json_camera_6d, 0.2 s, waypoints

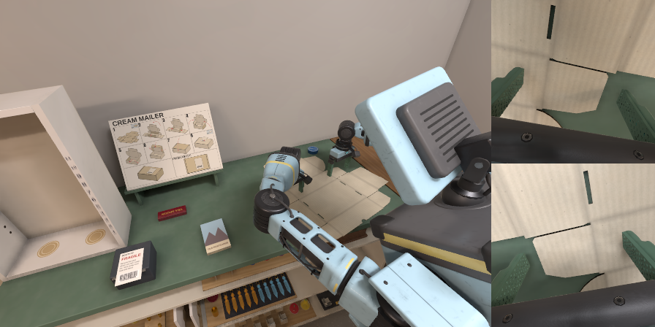R 446 29 1142, 4 83 55, -85 32 -42, 110. L 193 138 1027, 12 80 59, -85 39 -36, 110. Base. Camera 753, -8 -81 -58
{"right": {"position": [0.446, 0.029, 1.142], "rotation": [0.529, 0.451, -0.719, -0.848, 0.322, -0.422], "gripper": 0.110}, "left": {"position": [0.193, 0.138, 1.027], "rotation": [0.516, 0.461, -0.722, -0.849, 0.388, -0.358], "gripper": 0.110}, "base": [0.000, 0.000, 0.000]}

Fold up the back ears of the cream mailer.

{"right": {"position": [0.447, 0.044, 1.155], "rotation": [0.531, 0.449, -0.719, -0.847, 0.316, -0.429], "gripper": 0.110}, "left": {"position": [0.199, 0.152, 1.042], "rotation": [0.516, 0.462, -0.722, -0.848, 0.395, -0.354], "gripper": 0.110}, "base": [0.000, 0.000, 0.000]}
